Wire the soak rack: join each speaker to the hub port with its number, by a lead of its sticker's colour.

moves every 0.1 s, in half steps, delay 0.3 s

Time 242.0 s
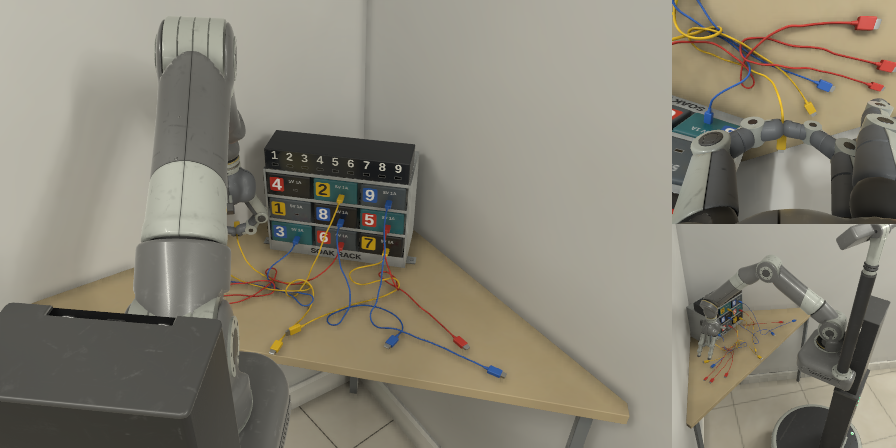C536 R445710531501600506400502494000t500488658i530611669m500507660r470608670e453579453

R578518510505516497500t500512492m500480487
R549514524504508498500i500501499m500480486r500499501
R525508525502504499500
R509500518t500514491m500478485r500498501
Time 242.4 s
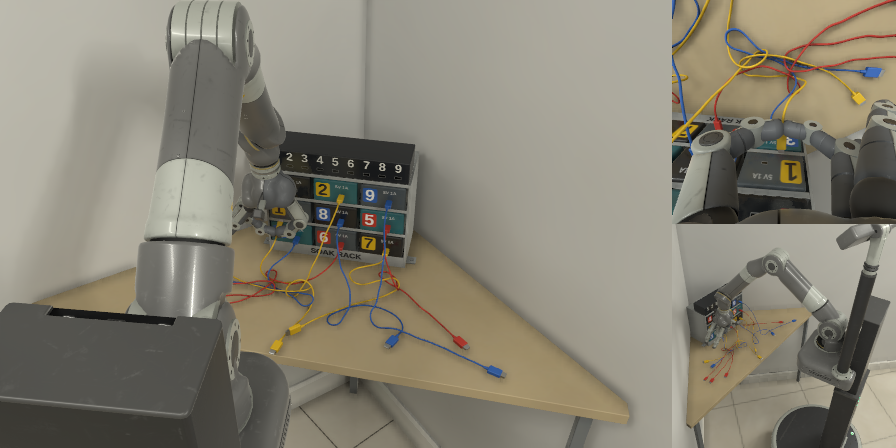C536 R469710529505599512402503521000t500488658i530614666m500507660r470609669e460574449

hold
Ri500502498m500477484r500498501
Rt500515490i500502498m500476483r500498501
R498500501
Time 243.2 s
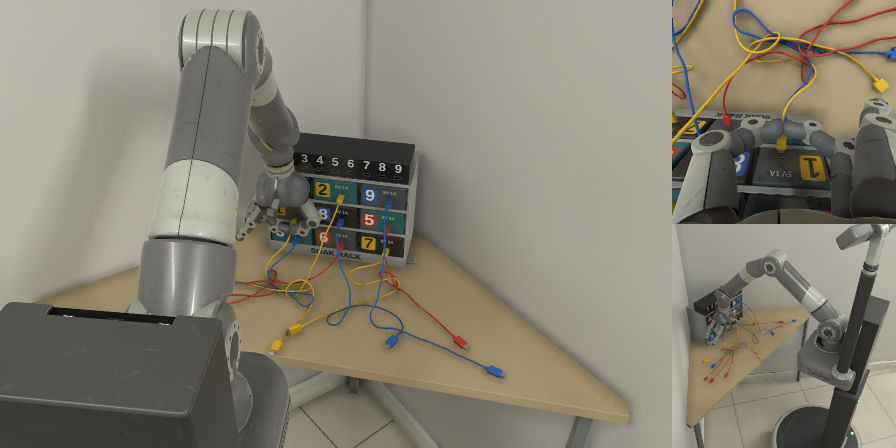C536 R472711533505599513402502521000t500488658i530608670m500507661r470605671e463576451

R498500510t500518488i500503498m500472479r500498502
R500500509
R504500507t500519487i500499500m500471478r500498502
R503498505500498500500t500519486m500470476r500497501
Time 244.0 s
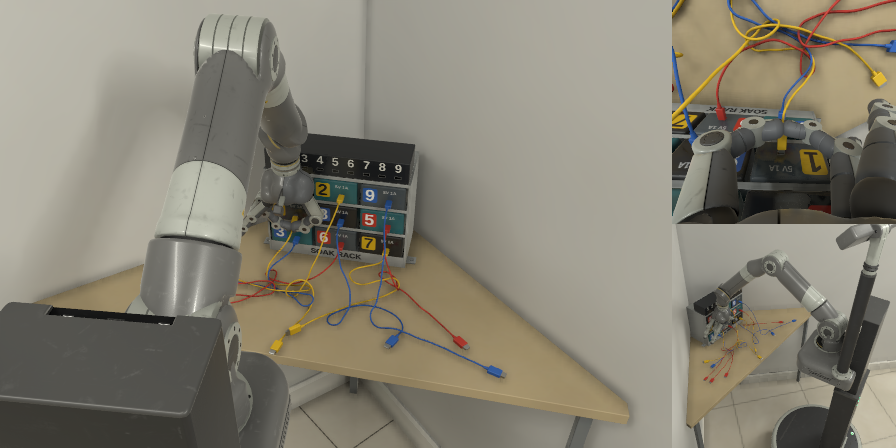C536 R473711536501599514402499518000t500489659i530611668m500507661r470601673e467578452

R501482506502496499500t500509494i500501499m500485490r500506496
R503482510504496498500t500507495m500488492r500507496
R503484514t500505497i500505497m500492495r500507495
R503488519504498500500t500506496i500505497m500491495r500507496
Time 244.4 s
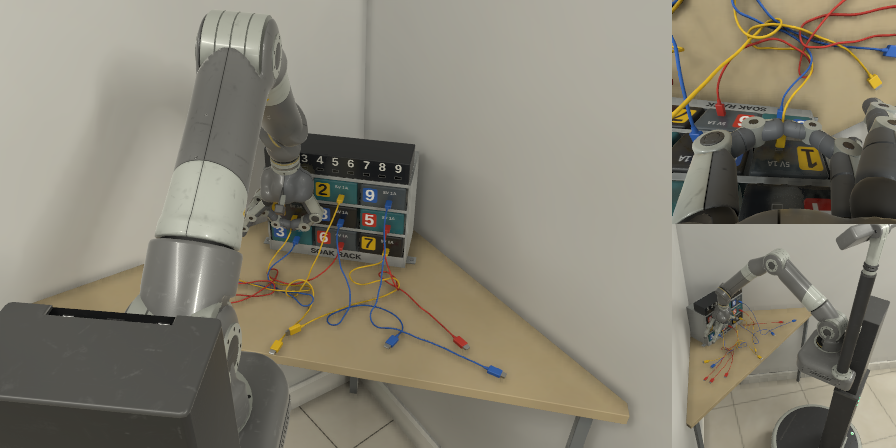C536 R473710536500599516401498514000t500489659i530605671m500507661r470603672e468577451

R506490524
R507492526t500507495i500504497m500489494r500504497
hold
hold
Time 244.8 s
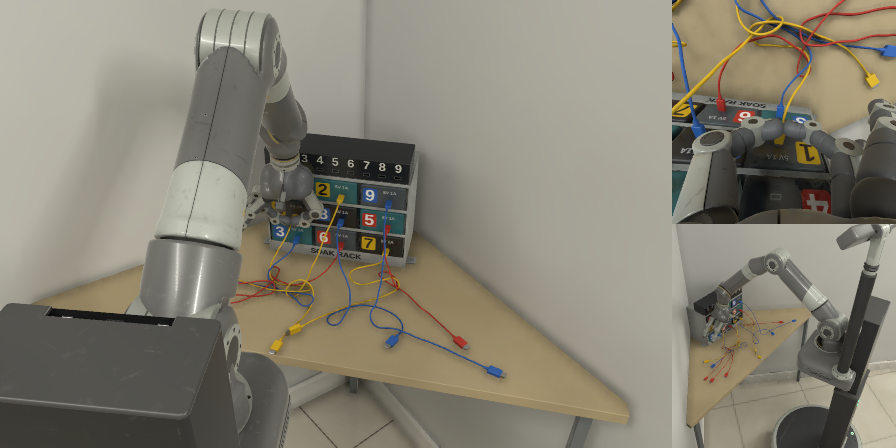C536 R473708537500599516401498513000t500488660i530612667m500507661r470613667e468576450

hold
R502496508t500508494m500489493
R499498503t500504495i500503498m500494495r500503498
R500500500t500498497i500507495m500503498r500507495
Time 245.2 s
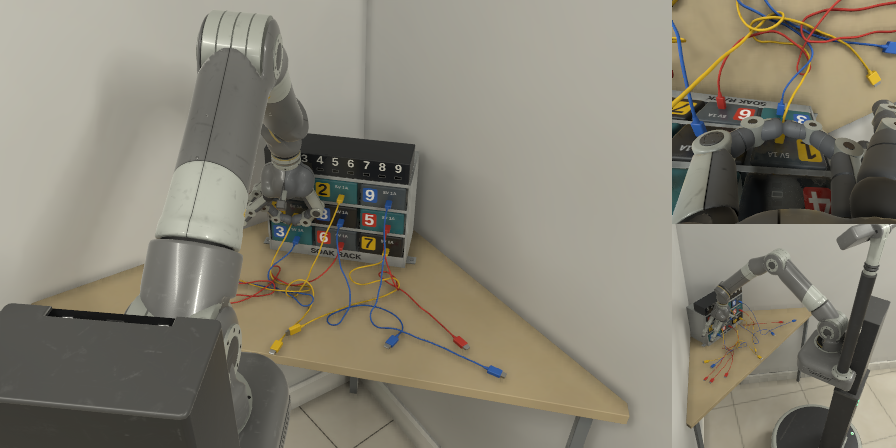C536 R473708538500599517401498513000t500487660i530614665m500507661r470614665e468577451

Rt500493498i500510492m500510499r500509493
Rt500492499m500511500r500508493
Rr500505496
R498500496t500497500
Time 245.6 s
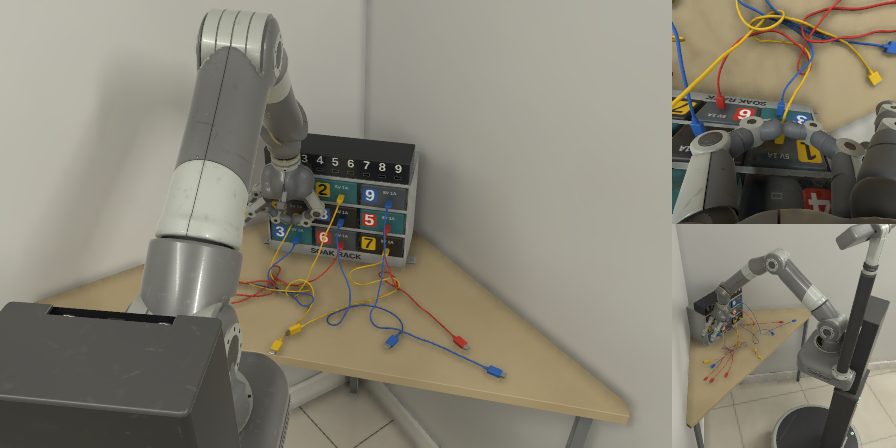C536 R473708538501598518401498513001t500485658i530620661m500510659r470620661e468576450

R497498490
R493486483500498500500
R485472476500494500500
R469464471498482501500
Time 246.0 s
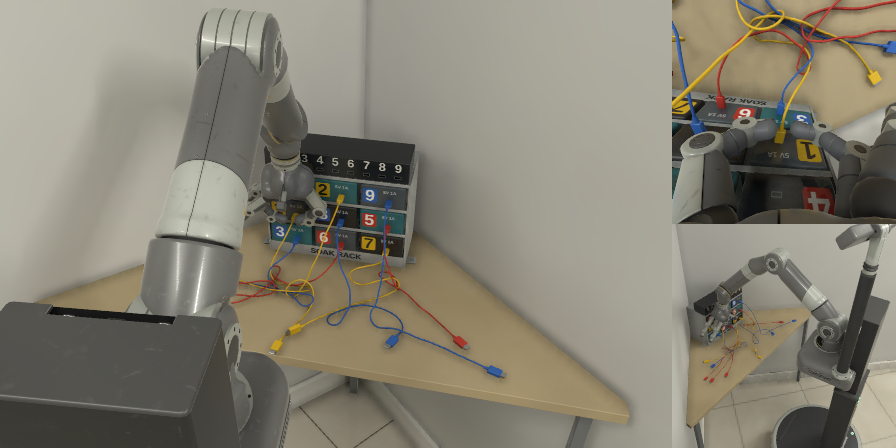C536 R473708537501598518401498513015t500480658i530624657m500518660r470625657e468576450

R451466467496470500500
R432478470495456498500
R417490476495444498500
R413504481496438500500
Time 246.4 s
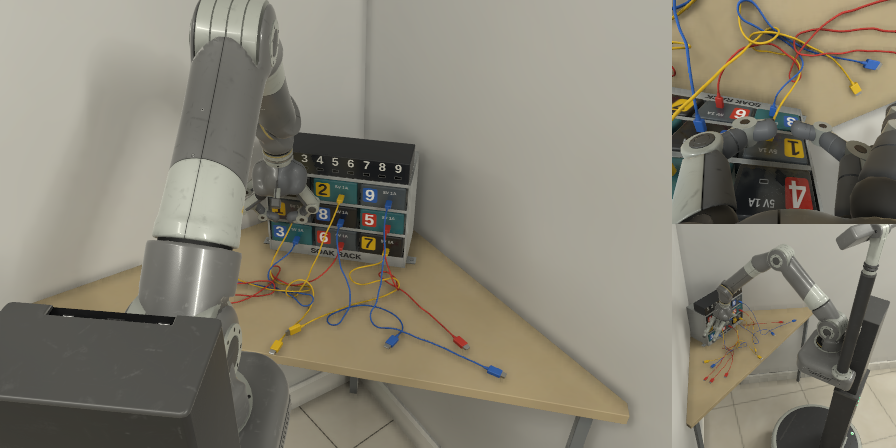C536 R468702532499598517400498503015t500480658i530625657m500518660r470625657e467571446

R415514484496438500500
R417522485496438497500
R416526486496436497500e482522521
R416530488496436497500e479528525
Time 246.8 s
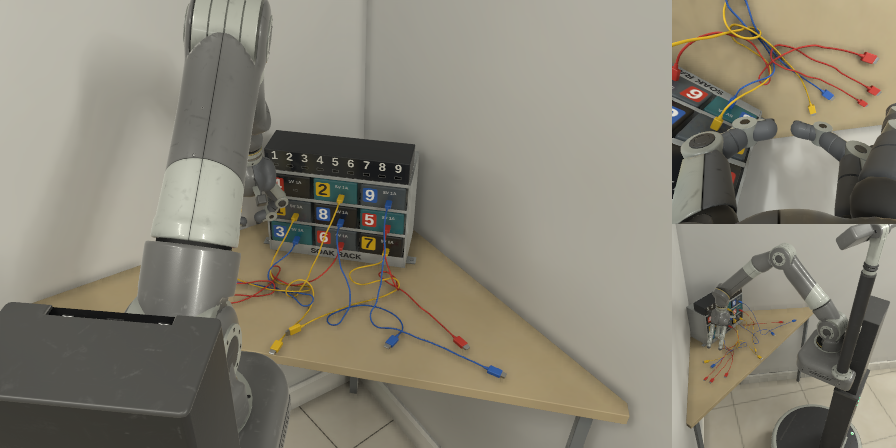C536 R448701526493599511410499456015t500480658i530625657m500518660r470625657e466569444

R419532489496436497500e480532526
R421532488496436497500e478534527
R421534488499438498500
R422536490501440497500
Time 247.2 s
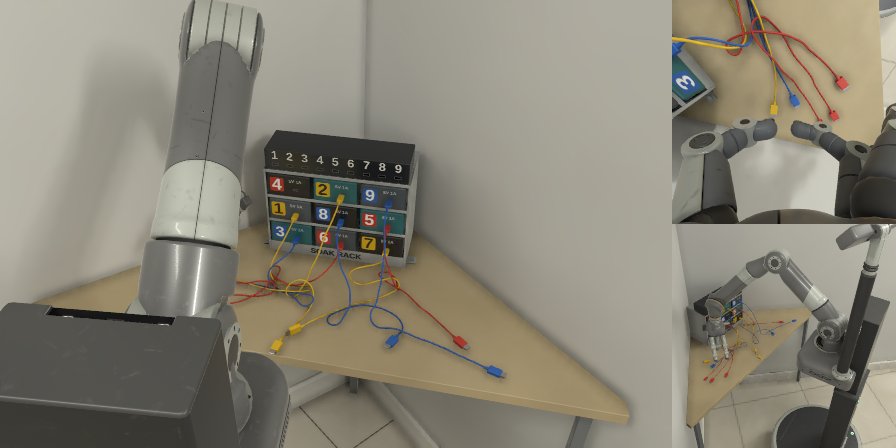C536 R429708523492600505443499418015t500480658i530625657m500518660r470625657e461575450

R429536490500444496500
R439534492498452496500
R453532493499464498500
R472530494502478499500
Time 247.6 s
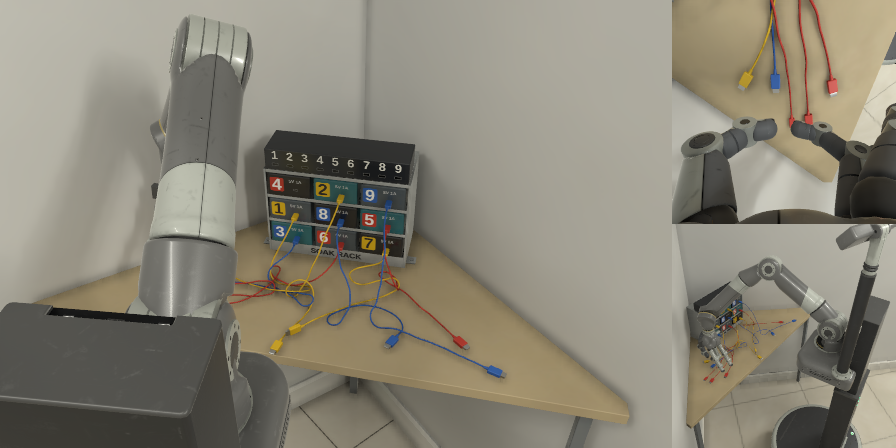C536 R413716520494600500486499401015t500480658i530625657m500518660r470625657e455583455

R485524497502488499500
R495514498
hold
R500500500501500502500
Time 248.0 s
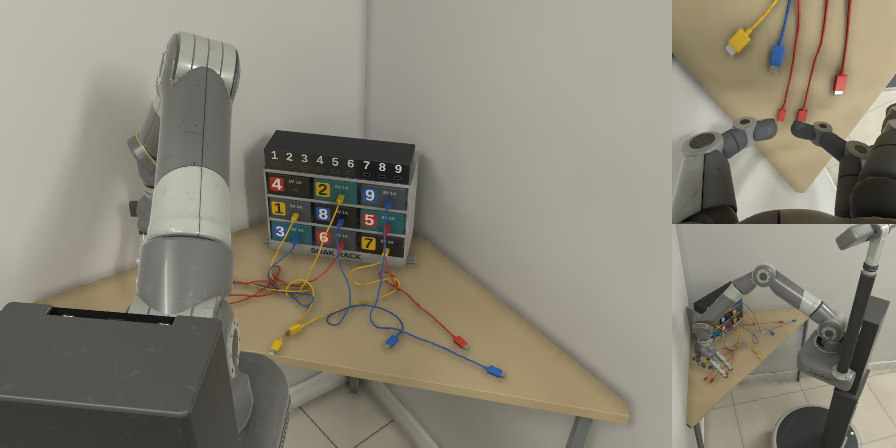C536 R405722519495600499506499400015t500480658i530625657m500518660r470625657e451588459

R500498500
R500502500
R500520500497500499500
R499542498
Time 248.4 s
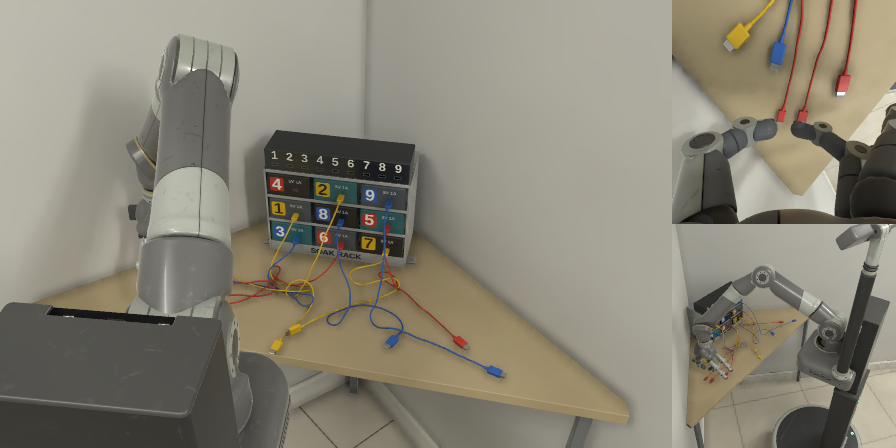C536 R405723519495600499506499400015t500480658i530625657m500518660r470625657e451589459

R499550498497500499500
R498548496498500501500
R499538498
R500528500
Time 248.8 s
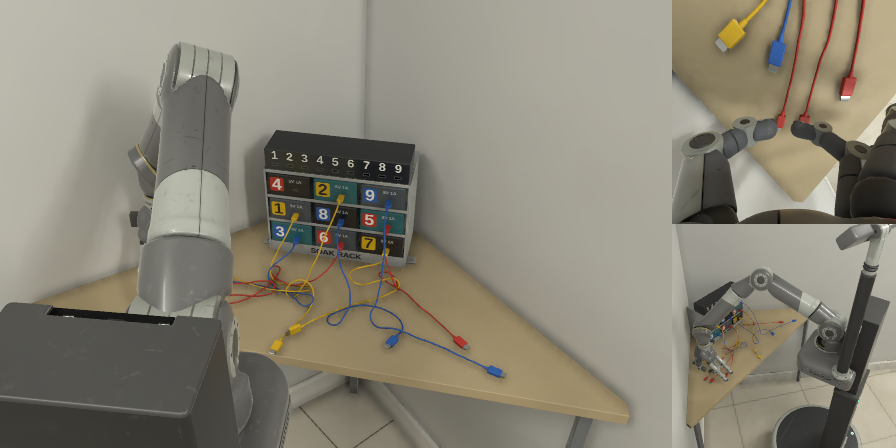C536 R405730519495600497506497400015t500480658i530625657m500518660r470625657e450594461

R500518500
R500510500500500500500
hold
hold
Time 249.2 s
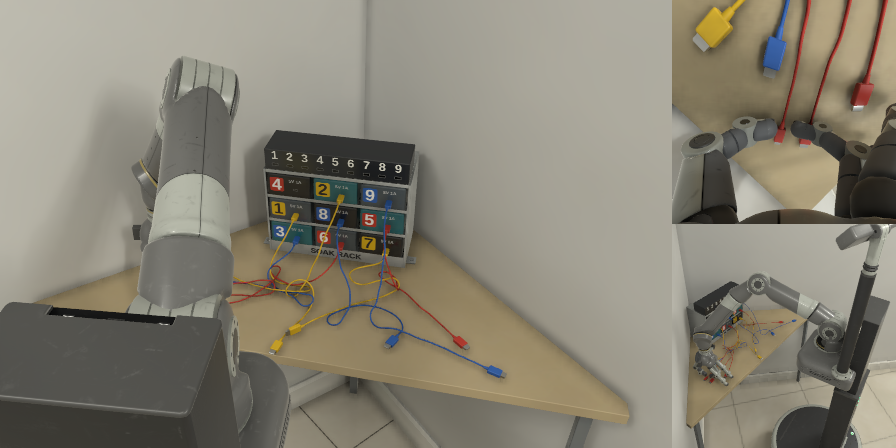C536 R405737519495600497506497400015t500480658i530625657m500518660r470625657e449599463

hold
Rt500506500m500495500
hold
Rm500495500
R501502497t500504500m500495500
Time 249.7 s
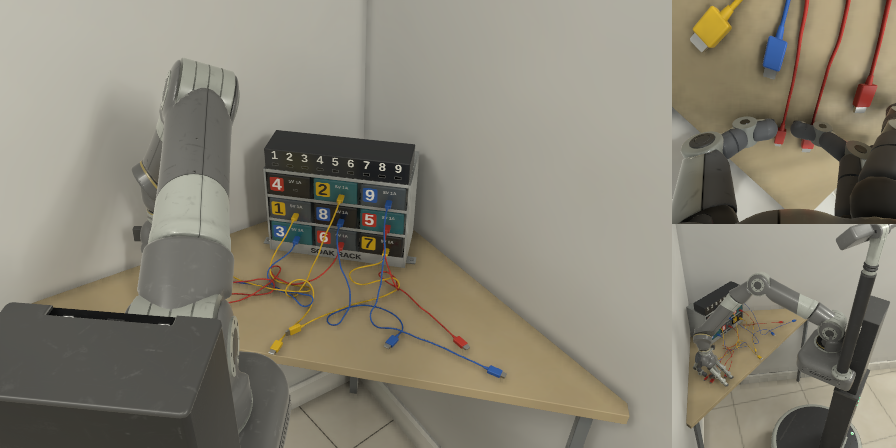C536 R405737519495600497506497400014t500480658i530625657m500518660r470625657e449599463

Rm500495500
Rt500499500m500499499
Rt500502499i500496503m500495498r500498502
Rt500503498i500493506m500493496r500493506
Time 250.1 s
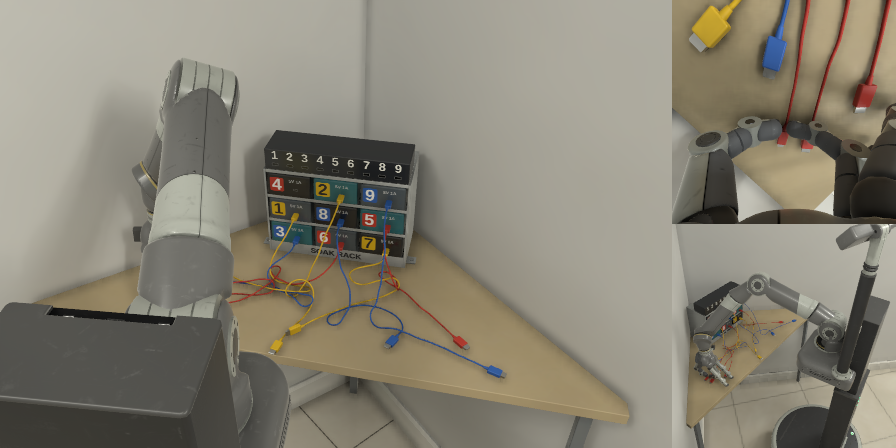C536 R405737519495600497506497400004t500485658i530625657m500513660r470625657e449599463

R500498500i500493506r500492507
R500494500i500492506m500494497r500492507
R500484500i500492506m500497499r500492506
R500474500t500501500i500492506m500499500
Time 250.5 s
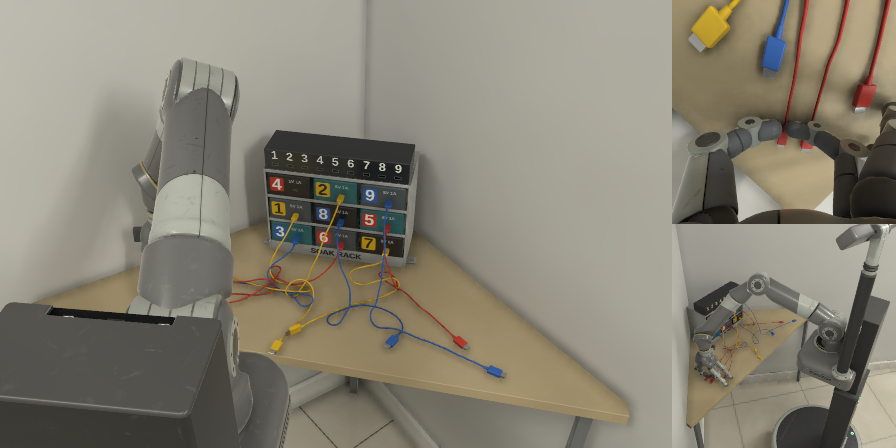C536 R405737519495600497506497400000t500486657i530619662m500509659r470620661e449599463

R500466500i500492505r500498502
R500464500i500495503r500498501
R500474500i500498501r500500499
R500488500r500503498
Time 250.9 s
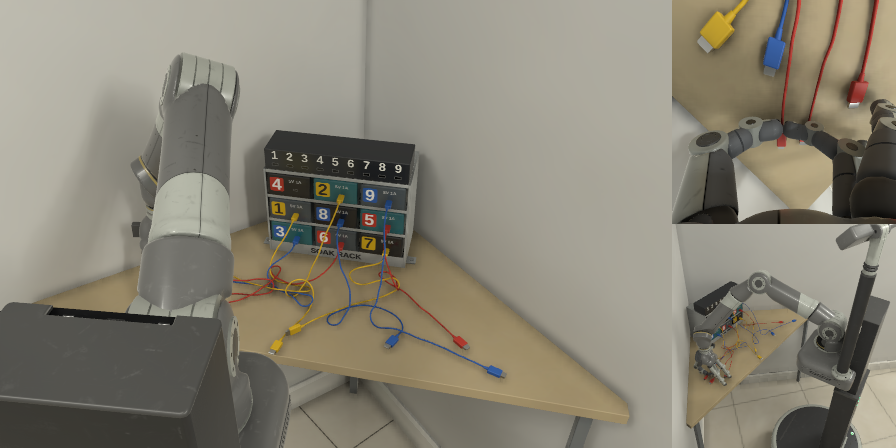C536 R405732519495600497506497400000t500486657i530610668m500508659r470613667e450596462

R500498500i500502499
hold
Ri500502499r500505496
Rt500504498i500502499m500495498
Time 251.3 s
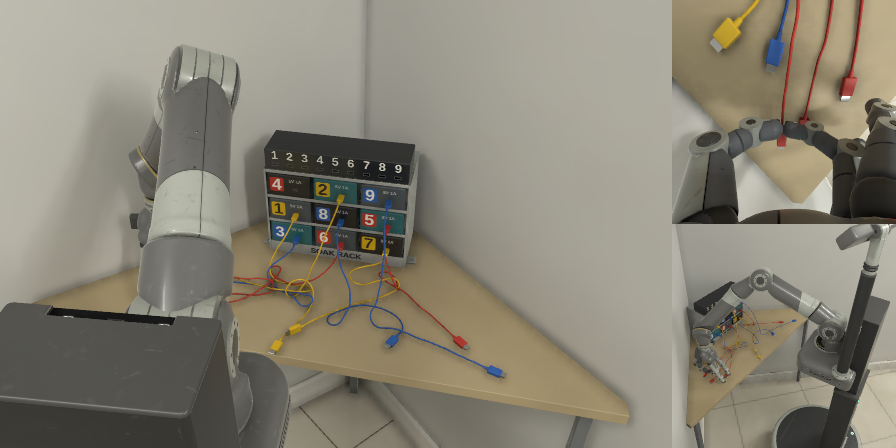C536 R405729519495600497506497400000t500486657i530608669m500509659r470611668e450593461

Rt500507496i500499501m500490494r500501499
Rt500510494i500496503m500485491r500499500
Rt500510495i500494503m500485491r500498501
Ri500495503r500498501
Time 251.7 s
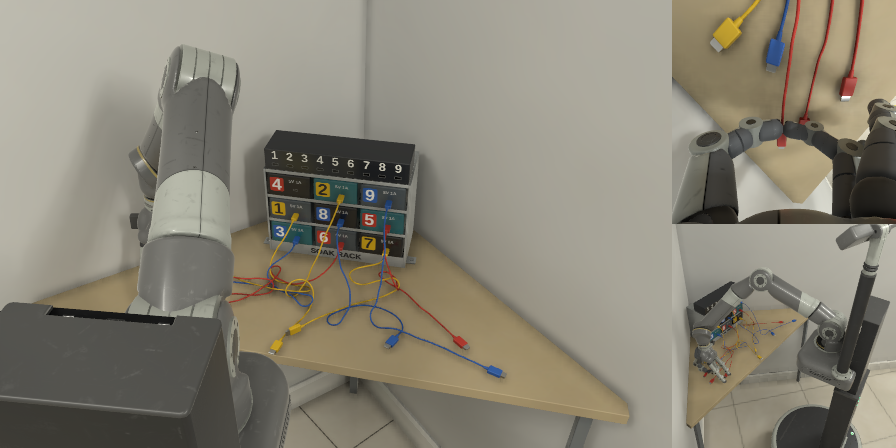C536 R405729519495600497506497400000t500487657i530611668m500508659r470613667e450593461

Rt500510494i500496502m500484490
Rt500511494i500494503m500483489r500502499
R504492500500504500500m500482488
R509480500500508500500t500512493i500494503m500481488
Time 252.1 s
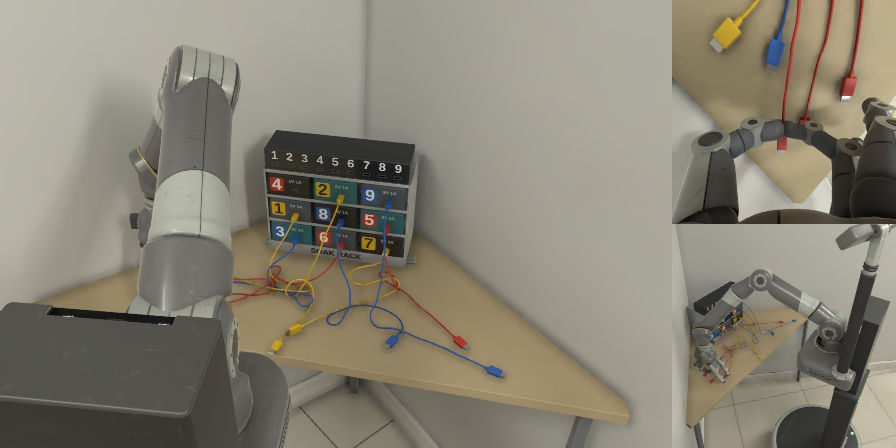C536 R405729519495600497506497400000t500488657i530605672m500508659r470605672e450593461

R522470502498516501500i500495502m500480487
R538466503498528501500t500513492i500495502m500479486r500501499
R556464504499544503500t500514491m500478485
R570462504499554503500t500516490m500475482
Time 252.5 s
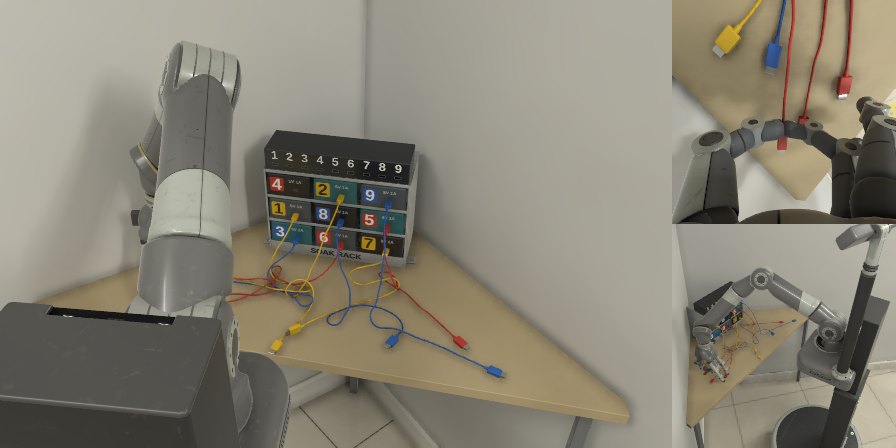C536 R407725519494600497500497400000t500489657i530598675m500508660r470607671e452591460

R580460505499562503500t500518488m500472479
R582462504500564504500t500520486m500469475e531456470
R583462503500566504500t500522483m500466471
R583462503499566503500
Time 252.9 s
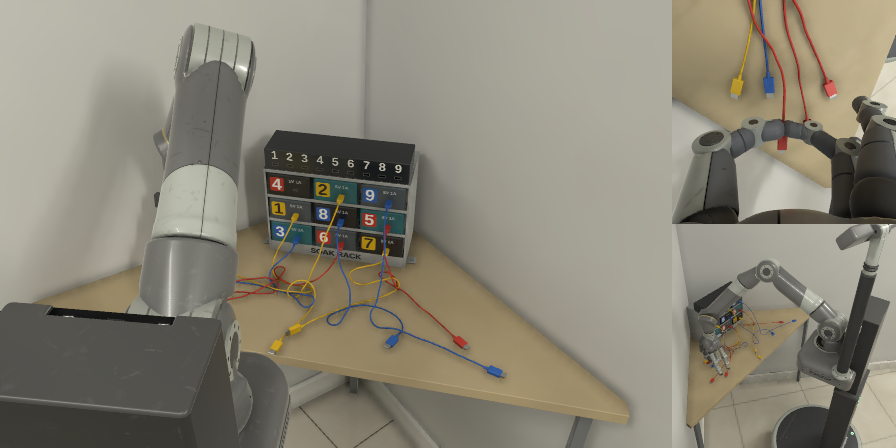C536 R419718520492600499467496406000t500489658i530595676m500508660r470604673e458584456

R585462507501566502500
R582464506501564502500
R582464506501564502500
R585464507501564502500
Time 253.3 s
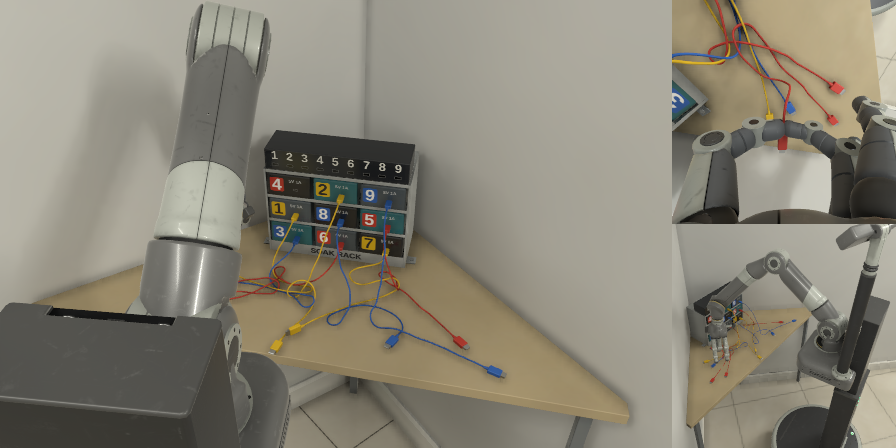C536 R437709521490599504425495434000t500489658i530595676m500508660r470603673e464575449

R583466510501564502500
R580468514503562501500
R573470522503552501500
R560478532502540499500
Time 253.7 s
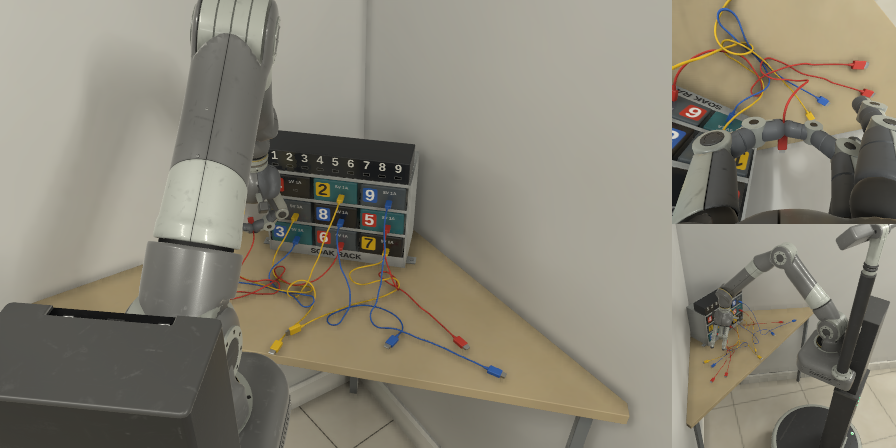C536 R458701523492599511401494484000t500489658i530595676m500508660r470603673e469567442

R542486536502526499500
R522494533502512499500
R510498524
hold
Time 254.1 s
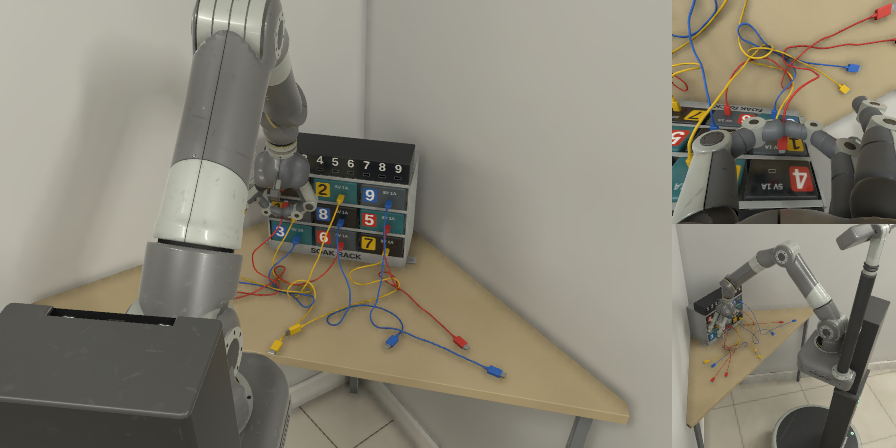C536 R471696529495599515402493516000t500489658i530595676m500508660r470603673e470567441

R501500502500500500500
hold
hold
R503498510501500502500
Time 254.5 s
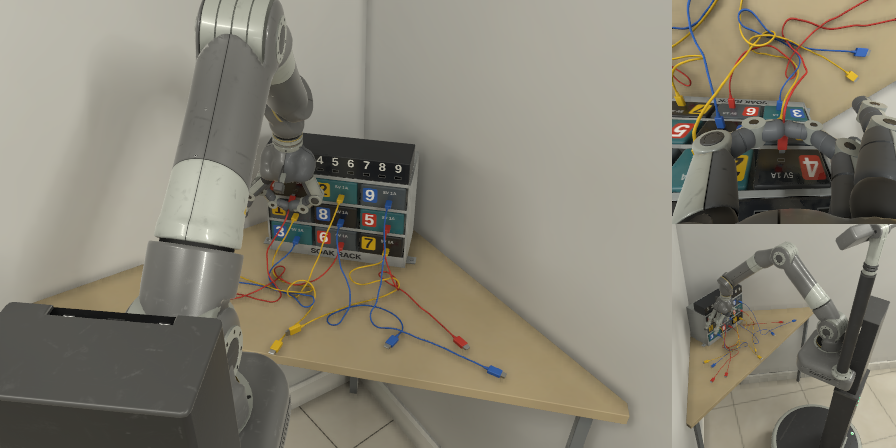C536 R473695532496599515402493518000t500489658i530595676m500508660r470603673e470568443

R503496519502502504500
R504498516500502504500
R501500511
R499500507
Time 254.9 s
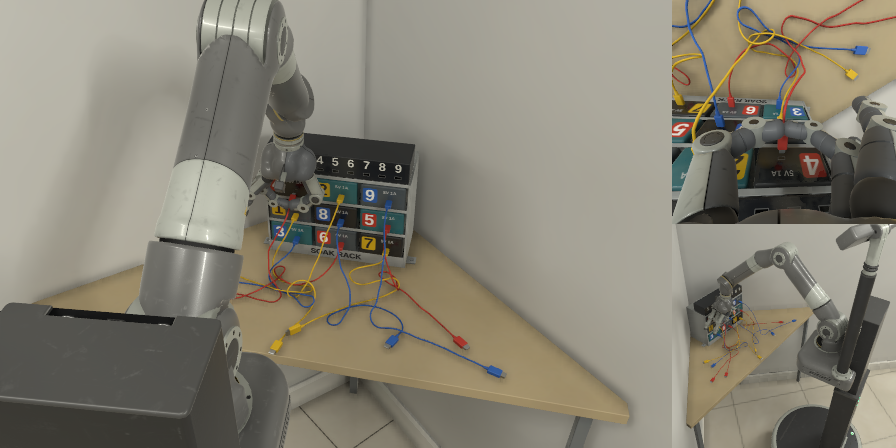C536 R473695534495599515402492518000t500489658i530595676m500508660r470603673e471569444

R498498505502498499500
R500496504502496499500
R501492502504496500500
R501488502504496500500
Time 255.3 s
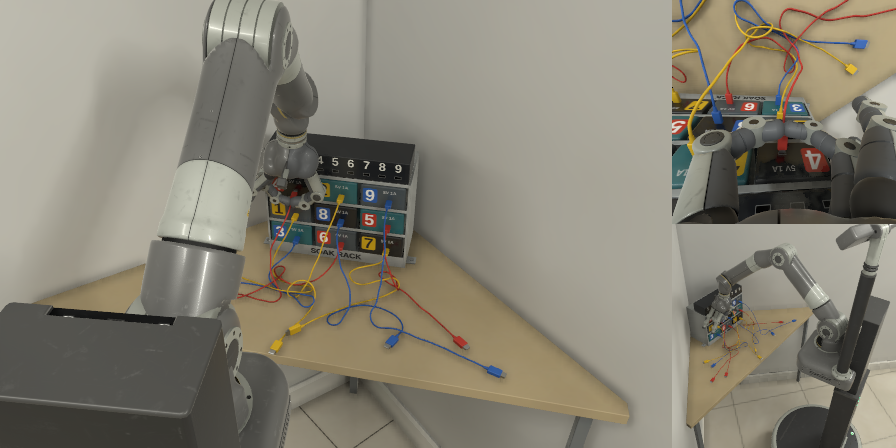C536 R474695536494599515402491518000t500489658i530595676m500508660r470603673e472570445

R500484504504494500500
R501482506t500521484m500467473
R504482507504498498500t500519486i500501500m500470476r500506496
R507486512504498498500t500517488i500503499m500472479
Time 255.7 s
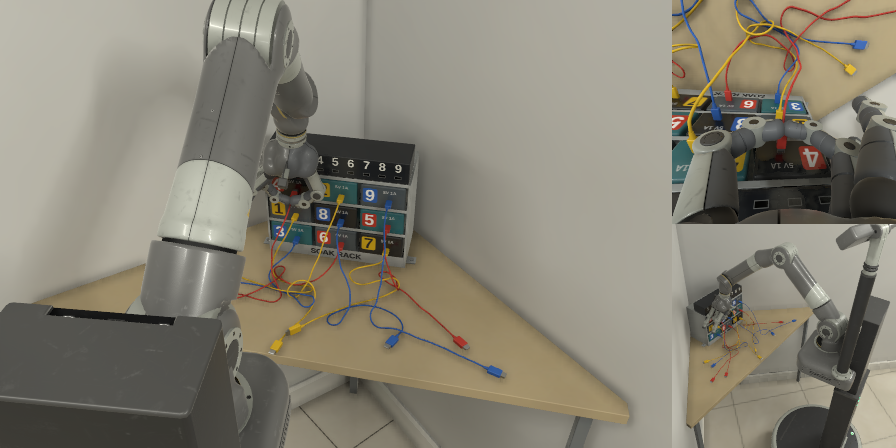C536 R473694536493598517402491515000t500489658i530595676m500508661r470603673e472570444

R507490517t500515489i500505498m500475482r500508495
R510492522t500515490i500506497m500476483r500508495
R510492527
Rt500516489i500504498m500475481r500504497
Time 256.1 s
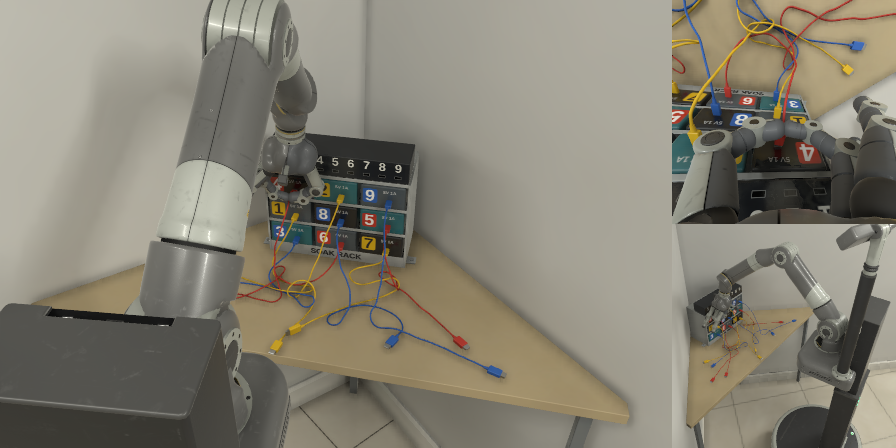C536 R473692536493598517401491513000t500490658i530597675m500508661r470605672e472569443

hold
Rt500517488m500473480
Rr500499501
Rm500472479r500497502
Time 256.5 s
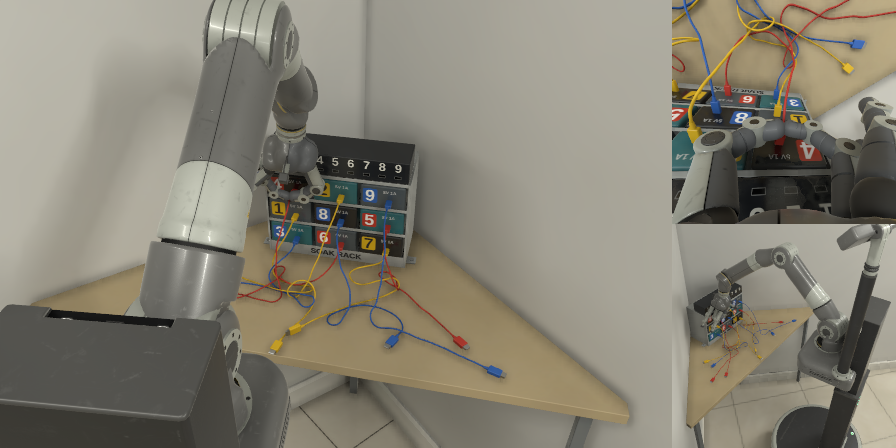C536 R473692537493598517401491513000t500490659i530603672m500508661r470612667e472570444

R509496513
R510498506t500518487i500499500m500471478r500500499
R509498509t500519486i500498501m500470476r500499500
R509496513r500497501
R509494518i500498501m500469475r500493504
R510492522t500520485m500468474r500492504
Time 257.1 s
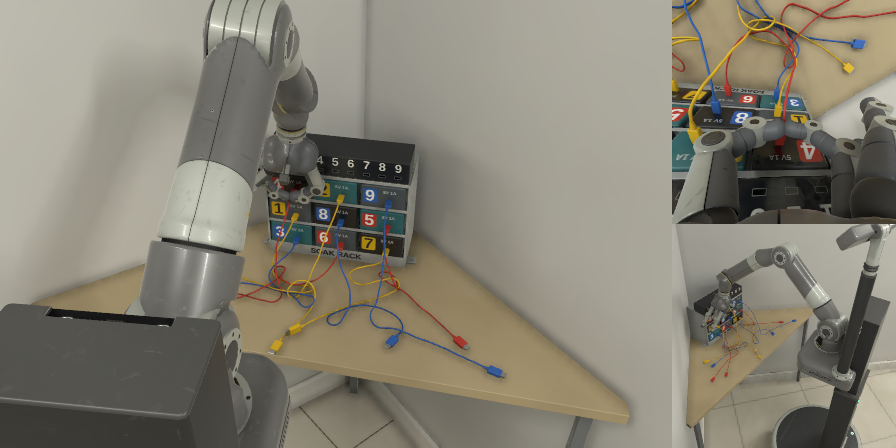C536 R473692537493598518401491513000t500490659i530602673m500508661r470609669e473569443

Ri500498501r500493504
hold
Rt500521484i500498501m500467473r500496502
Ri500498501m500466472
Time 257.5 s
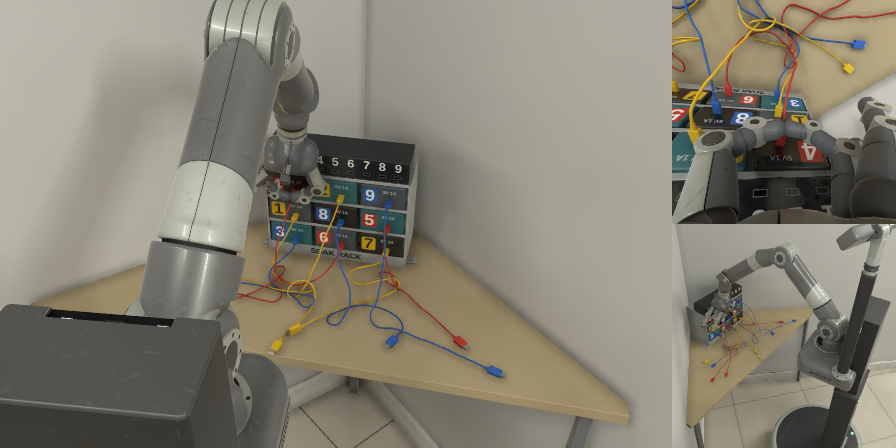C536 R474692537493598517401491513000t500490659i530600674m500508661r470604672e473570444

hold
R504496512t500514488i500506497m500475480r500506497
R502498504t500501496i500516490m500494492r500516491
R501498502t500491499i500520487m500508498r500521487
R501498502t500489499i500518487m500511499r500519487
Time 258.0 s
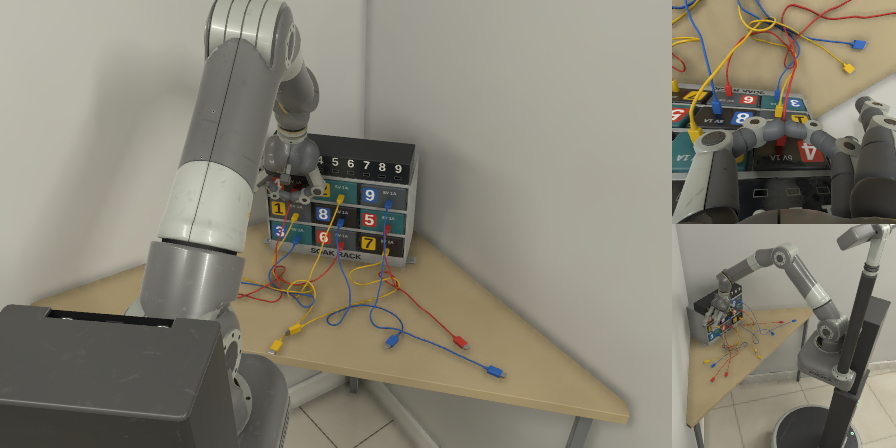C536 R474692537493598517401491513000t500490659i530599674m500508661r470599674e473570443

Rt500489501i500514489m500512501r500514489
Rt500494500i500508494m500507501
R500500496t500498500m500502500
R499498489i500501499m500499500r500501499
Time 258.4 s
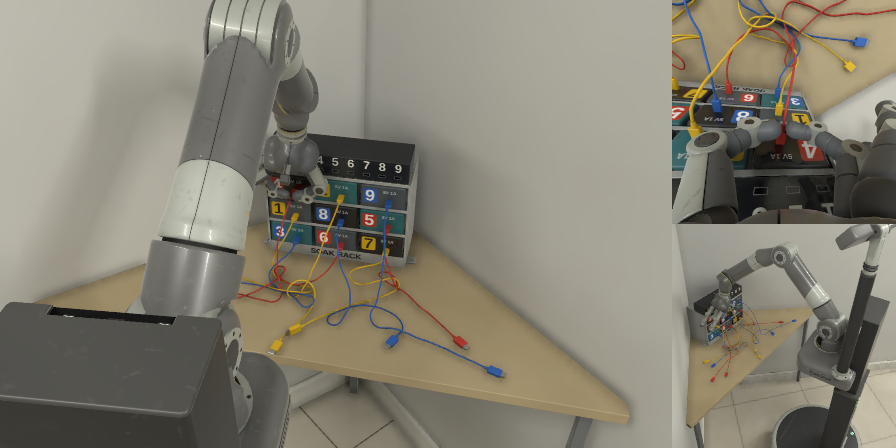C536 R474692537493598519401491513012t500481658i530620660m500517660r470621660e473569443

R500486479500502500500t500501500
R507476467500506500500
R523470449498514501500
R541474433497524499500
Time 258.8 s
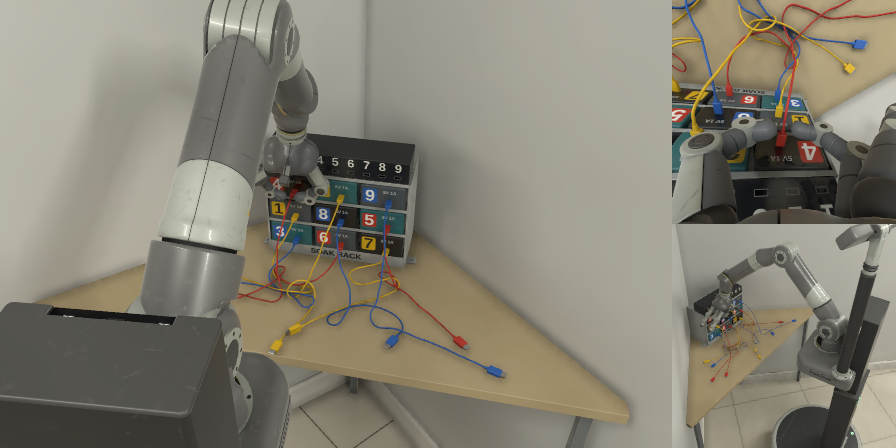C536 R474691535494598518401491514016t500479657i530624658m500519660r470625657e472567441

R561484422497534499500e491458453
R573492416496540500500
R579498415493544499500
R585500416495544498500
